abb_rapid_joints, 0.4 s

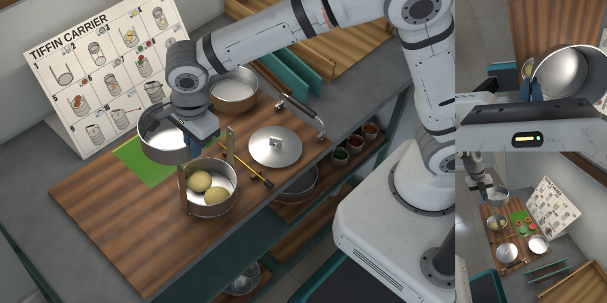R joints -48 20 99 0 62 -41, 404 381 254, 0 0 -100, 100 -1 0, 4. Torso joints 504. Base. Camera -125 806 1105, 44 -43 -79, -70 -71 0
MoveAbsJ [-47.9,19.5,98.7,-0.1,61.7,-41.2], vmax, fine, tool0;
g_MoveTo 3.6;
Set_torso [504.2];
Set_base [0.0,0.0,0.0];

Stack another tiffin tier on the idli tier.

MoveAbsJ [-48.1,16.0,103.9,-0.2,60.2,-41.0], vmax, fine, tool0;
g_MoveTo 0.0;
Set_base [0.1,0.0,0.0];
